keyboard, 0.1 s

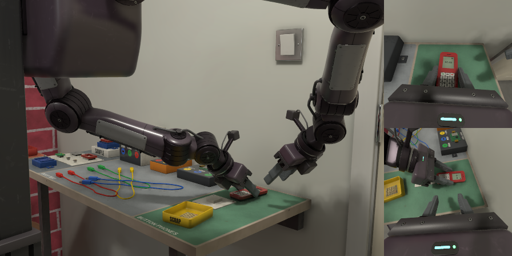R 219 276 1002, -42 73 54, 79 0 61, 48. L 158 338 1093, 59 66 46, 61 0 -79, 49. Base. Camera 359, 0 15 99, 100 0 0

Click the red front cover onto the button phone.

L> a1 f3 s1 x10
